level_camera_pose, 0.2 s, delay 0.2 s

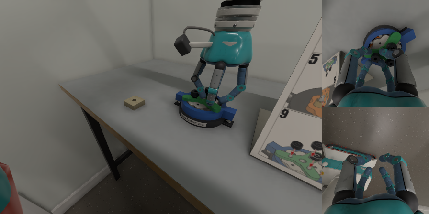R 208 564 -511, -1 100 -1, -87 -2 -49, 30, tips 0 -22 123, 21 0 123, 0 22 123, -21 0 123. L 118 131 235, 0 100 0, -87 0 50, 27, tips 0 20 123, 20 0 124, 0 -20 123, -20 0 123. Base. Head 34 34. Camera 1015, 0 57 82, 100 0 0
R552641122499600499413498451030t500500500i500500500m500500500r500500500 L530533309500600500413500550027t500500500i500500500m500500500r500500500 B500500500 E500500

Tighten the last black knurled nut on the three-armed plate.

Rm500500501 L530533309500600500413500550018t500495500i495500499m500503500r505500500
